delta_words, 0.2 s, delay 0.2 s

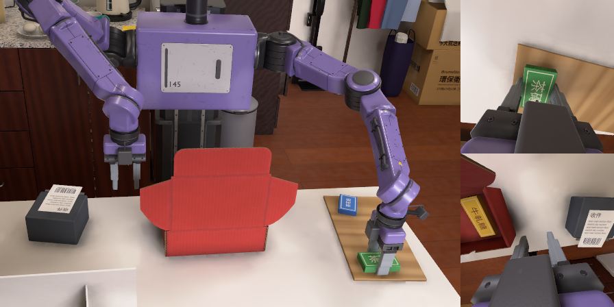R -202 729 1066, -1 100 0, -99 -1 -17, 40. L 423 853 973, 0 100 1, -12 -1 99, 55. Base. Camera 873, 4 51 86, 100 -7 0

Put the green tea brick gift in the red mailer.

R right 0 L up 41 close 4 B500500500
